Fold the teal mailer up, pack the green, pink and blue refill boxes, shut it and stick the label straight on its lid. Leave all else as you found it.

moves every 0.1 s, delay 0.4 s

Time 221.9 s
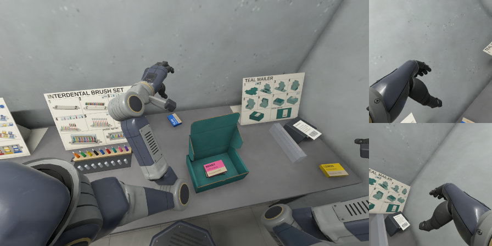C548 R632577316532571563532429563085t515497624i521596627m504597625r488598621l472598606e572626261 L484577370521571568479571433086t515504624i521403625m504403625r487402621l472403606e491622282

L499522512494507505500
L499544524487514510500
L498553529485517512500
L499552529485517512500e490491525
L499551528485516511500e491489526
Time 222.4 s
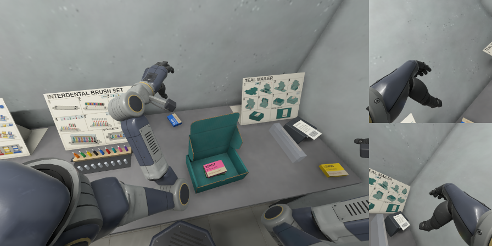C548 R632577316532571563532429563085t515497624i521596627m504597625r488598621l472598606e571626261 L485578371521571567477570432086t515504624i521403625m504403625r487402621l472403606e491622282

L500550527486516511500e489488527
L500551527486517512500e487486529
L501551527486517512500e485482530
L500549526486515511500e484480530
L500547525487514510500
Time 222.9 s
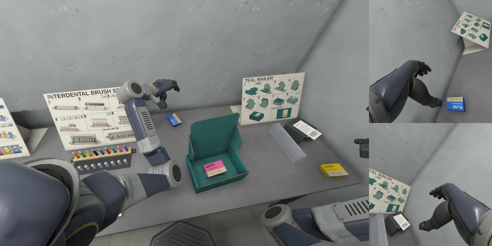C548 R632578316532571563532429563085t515497624i521596627m504597625r488598621l472598606e571626261 L484608385519591536442540429086t515504624i521403625m504403625r487402621l472403606e484618295

L500545521490512509500
L500544515493509507500
L500543508496505504500
L500540503
L501526500501500501500
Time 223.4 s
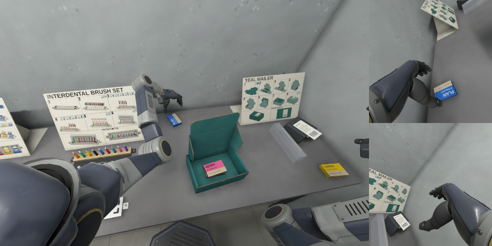C549 R632577316532571563532429563085t515497624i521596627m504597625r488598621l472598606e571626261 L485636399506600506417508444086t515504624i521403625m504403625r487402621l472403606e476608311

L500509499
hold
hold
hold
hold
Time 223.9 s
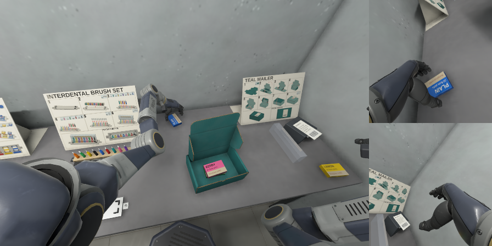C549 R632577316532571563532429563085t515497624i521596627m504597625r488598621l472598606e572626260 L485655402500600500413500450086t515504624i521403625m504403625r487402621l472403606e469605316

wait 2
L500508499t500495500i500506500m500505500r500505500l500505502
L500516499
L499516499i500505500m500505500r500505500l500505502
L499511499t500496500i500506500m500505500r500505500l500506501
L500506499t500496500i500506500m500505500r500505500l500505500
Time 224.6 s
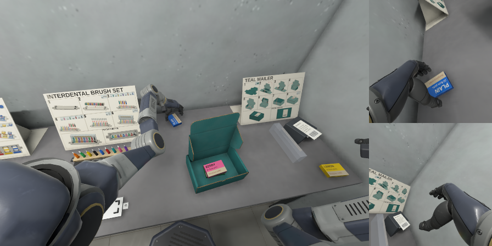C549 R632577316532571563532429563085t515497624i521596627m504597625r488598621l472598606e571626261 L485657402500600500414500450084t515503624i521404625m504404625r487403621l473404607e469605316

L500503499t500496500i500506500m500505500r500505500l500503500
Lt500496500i500506500m500505500r500505500l499499499
Lt500496500i500505500m500505500r500505500l499497498
Lt500496500i500505500m500505500r500505500l499496498
Lt500496500i500505500m500505500r500505500l499492498
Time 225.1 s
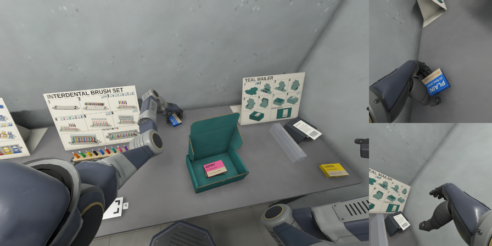C549 R632577316532571563532429563085t515497624i521596627m504597625r488598621l472598606e572625261 L485663402500600500413500450069t515496624i521414625m504412625r488411621l474417611e468605316

Lt500496500i500505500m500505500r500505500
Lt500500499i499500500m500505500r500505500
Lt500501500i500499500m500505500r500505500
Lt500495500i500502500m500500499r500505500
L500496498t500486500i500506500m500500499
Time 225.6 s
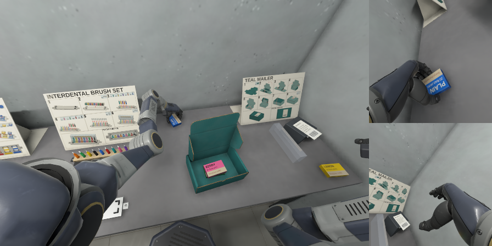C549 R632577316532571563532429563085t515497624i521596627m504597625r488598621l472598606e572625261 L485663402500600500414500450057t515491624i521420625m504419625r488419621l473414610e468605316

L500484498t501479498i500510499m500501499r500501500
L500470499m500504500r500502500
L499463498t500481498i500511499m500506500
L499461496501498499500i499511498
L496456491504494496500e514506491
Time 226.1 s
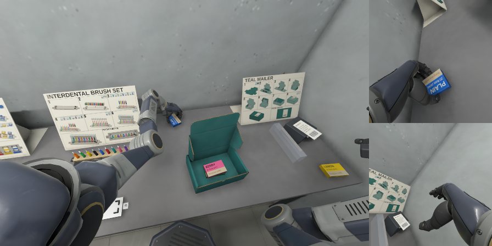C549 R632577316532571563532429563085t515497624i521596627m504597625r488598621l472598606e572625261 L485662402500600500414500450054t515491624i521422626m504421625r487423622l472410609e468605316

L494452484508491493500e517514483
L492451479511488491500e516518478
L491450475512486490500
L490449474513485489500
L490449474514484488500t499482498r501504499
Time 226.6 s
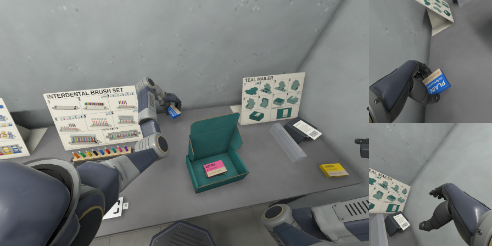C549 R632577316532571563532429563085t515497624i521596627m504597625r488598621l472598606e572625260 L484640400504600505417506445052t516489624i521422625m504422625r487422622l472410609e473606314

L491449474514484488500
L491449474513484489500e513507481
L491448474513484489500e513505483
L491448474514484488500e512504484
L491449474514484488500e512503485
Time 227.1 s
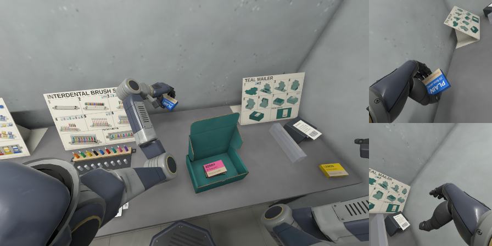C548 R632578316532571563533429563085t515497624i521596627m504597625r488598621l472598606e571626261 L479612388518592534439537430052t516489624i521422625m504422625r487423622l472410609e480617300

L491452475513485489500e512501487
L494469484509491493500e508500493
L497489494
hold
L499500500500500500500
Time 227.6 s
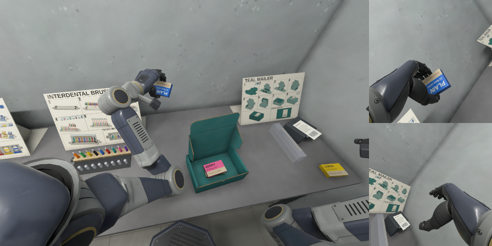C548 R632578316532571563533429563085t515497624i521596627m504597625r488598621l472598606e571626261 L475583375522575562473566430052t515490624i521422625m504422625r488423622l472410609e487620291

Lt498482498i500510499r500503499
B499495504
B496485512
B493473521
B491462529
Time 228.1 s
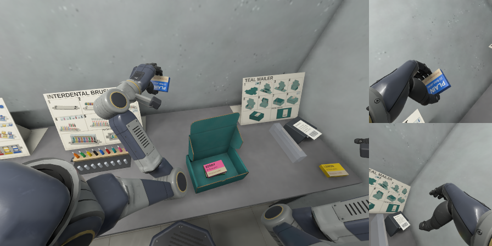C549 R632577316532571563532429563085t515497624i521596627m504597625r488598621l472598606e572625261 L474577372521571568479571433052t515490624i521422625m504422625r488423622l472410609e489620289

B490453536
B489446542
B488441546
B487439549
B487438549
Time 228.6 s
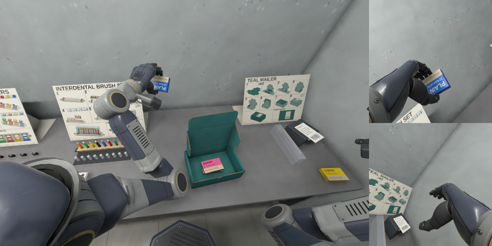C549 R633577316533571563532429563085t515497624i521596627m504597625r488598621l472598606e571625261 L474577372522571568479571433052t514490624i521422625m504422625r487422621l472410609e488620290

B488439547
B488443544
B489450540
B491458534
B493467526
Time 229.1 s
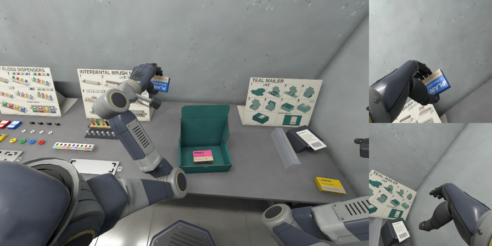C548 R632577316532571563532429563085t515497624i521596627m504597625r488598621l472598606e569626262 L474577372521571568479571433052t514490624i521422625m504422625r487422621l472410609e487620291

L496501501 B495478517
B497490508
hold
hold
hold
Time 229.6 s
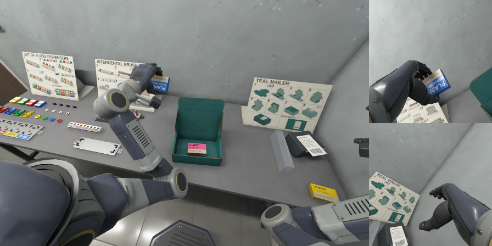C548 R632578316532571563533429563085t515497624i521596627m504597625r488598621l472598606e570626262 L473577373521571568479571433052t514490624i521422625m504422625r487422621l472410609e487620289

hold
Lt500482498m501505499r500502500
hold
hold
hold
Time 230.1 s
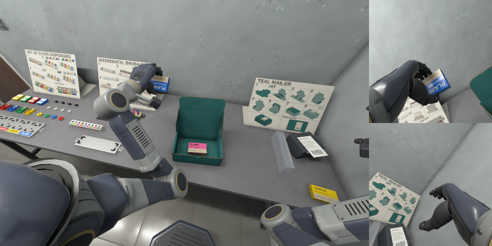C549 R632577316532571563532429563085t515497624i521596627m504597625r488598621l472598606e572625261 L474577372521571568479571432052t514490624i521422625m504422625r487422621l472410609e489620288

L511512487493498501500
L523525475485497503500
L528528470483496504500
L528529470483496504500
L527529471482496504500
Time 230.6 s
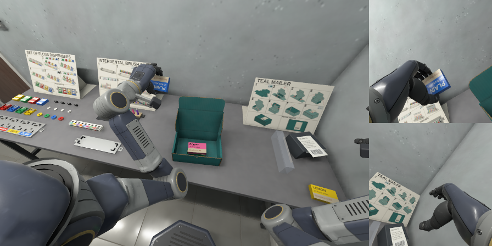C548 R632577316532571563532429563085t515497624i521596627m504597625r488598621l472598606e572626261 L474578372521572567479570431052t514490624i521422625m504422625r487422622l472410609e489620289

L526530472482496504500e506502478
L526531473483497504500t501482498
L525533474484497503500
L522536476485497503500
L520539478486497503500
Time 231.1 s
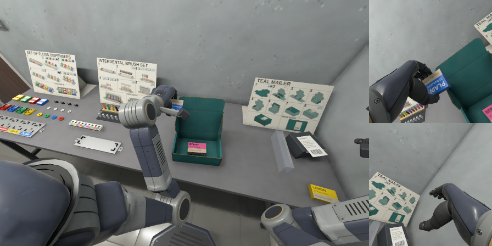C548 R632577316532571563533429563085t515497624i521596627m504597625r488598621l472598606e571626261 L489595355511591541481542411052t514490624i521422625m504422625r487422622l472410609e491624275

L518541480487497502500
L516543483489498502500
L516543489491498502500
L516540496492498501500e490504491
L517531508495499501500
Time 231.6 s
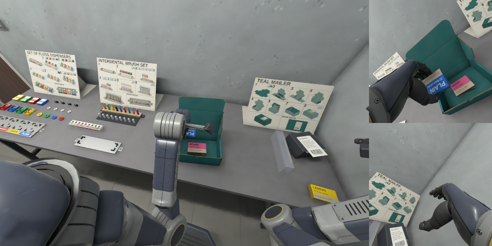C548 R632578316532571563533429563085t515497624i521596627m504597625r488598621l472598606e571626261 L502616341503599514486515402052t515490624i521422625m504422625r487422622l472410609e487629263

L518522518498500500500
L517517524
L516514524
L509507515
hold
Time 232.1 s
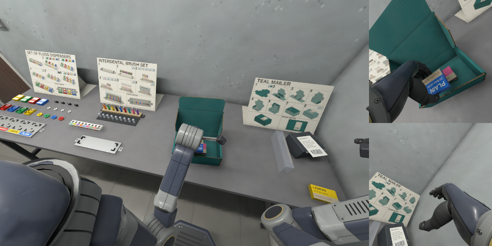C548 R632577316532571563533429563085t515497624i521596627m504597625r488598621l472598606e571626261 L512637340500600500489500401052t515490624i521422625m504422625r487422622l472410609e480632257

hold
hold
hold
hold
hold
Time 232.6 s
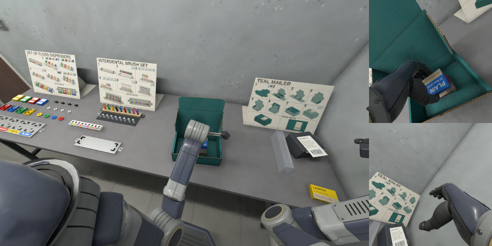C548 R632578316532571563533429563085t515497624i521596627m504597625r488598621l472598606e571626261 L517642347500600500488500401052t515490624i521422625m504422625r487422622l472410609e485629260

L499500500
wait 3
L498510499
L499521498
L499522498
L499518499
L499513499500500500500
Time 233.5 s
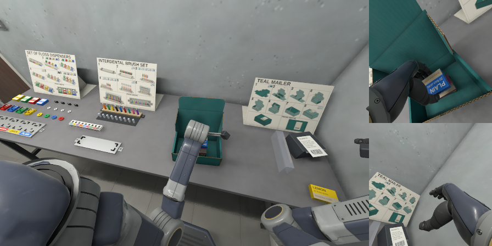C548 R632578316532571563533429563085t515497624i521596627m504597625r488598621l472598606e571626261 L517642348500600500488500401052t515490624i521422625m504422625r487422622l472410609e484630260

L499508499
hold
hold
L499500500
hold
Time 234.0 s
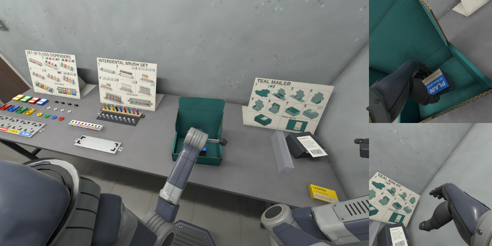C548 R632578316532571563533429563085t515497624i521596627m504597625r488598621l472598606e571626261 L517652347500600500488500401052t515490624i521422625m504422625r487422622l472410609e479632258

Rt500505500i500504498m500496500r500495500l500499501 Lt501486499i500507499m499504499
Rt500513500i500496498m500488500r500487500l500492503 Lt500495500i500502500m500501500r500501500
Rt500513500m500488500r500487500l500491503 L499499499t500501500i500499500m500499500r500499500l500499500
Rt500513500i500495498m500488500r500487500l500488502 Lt500502500i500498500m501498500r500497500l500498499
Rt500512500i500492499m500488500r500488500l500490500 Lt500503500i500497500m500497500r500496500l500496499
Rt500511500i500488500m500488500r500488500 Lt500504500i500496500m500496500r500495500l500495498
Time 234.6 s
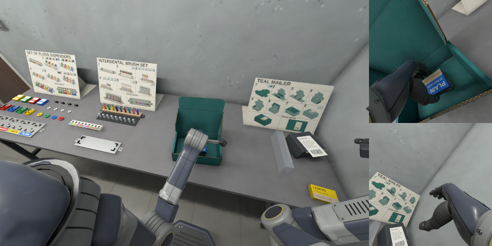C548 R632578316532571563533429563084t515498624i521596627m504596625r488597621l472598606e571626261 L517653347500600500488500401052t515490624i521422625m504422625r487422622l472410609e479632258

Rt500508500i500487500m500495500r500495500l500492499 Lt500510500i500487500m500487500r500487500l500492497
Rt500502500i500488500m500495500r500496500l499496500 Lt500511500i500484500m500484500r500485500l500490495
Rt500502500i500495500l500496500 Lt500508500r500488500l500493497
Ri500495500 Lt500503500l500497499
Rt500503500i500499500l500499500 Lr500498500l499501500
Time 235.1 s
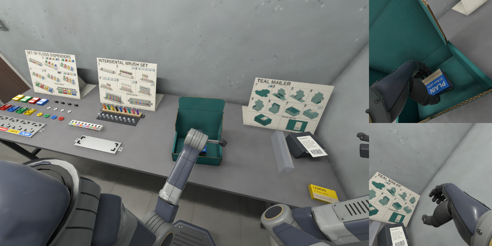C548 R632578316532571563533429563048t515517624i521585625m504576625r488576621l473580609e571626261 L517653347500600500488500401060t515494625i521419626m504419625r487418622l473407608e479632258

Rt501510498i500494499m500497499 Ll500503502
Rt500502500i500499500m500499500
Rt500498500i500499500m500501500
hold
hold
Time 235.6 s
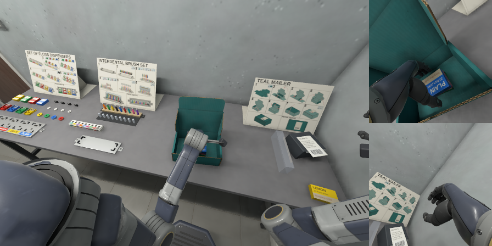C548 R632578316532571563533429563035t515522624i521573625m504572625r488572621l473574609e571626261 L517653347500600500488500401086t515504625i521403626m504403625r487403622l473402606e479632258

R495499500 L499496499
R476499508497498501500 L499485499
R455499517495496501500 L498474498
R446498520494496501500 L492468489e511496500
R445498520494496502500 L484467478
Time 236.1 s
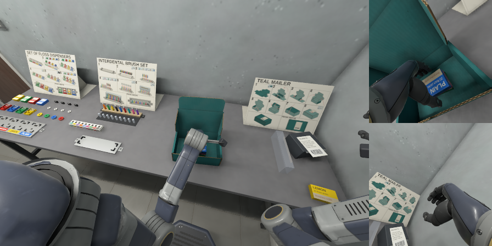C548 R632578316532571563533429563034t515523624i521572625m504572625r488572621l472574609e571626261 L517653347500600500488500401086t515504625i521403626m504403625r487403622l472402606e479632258

R445498520494495502500 L478467469
R445499520494495502500 L476466464499500499500
R446498520494495502500 L477459465499500497500
R446499521493495502500 L479451470499500496500
R446499521493495502500 L479447478498500493500e542480513
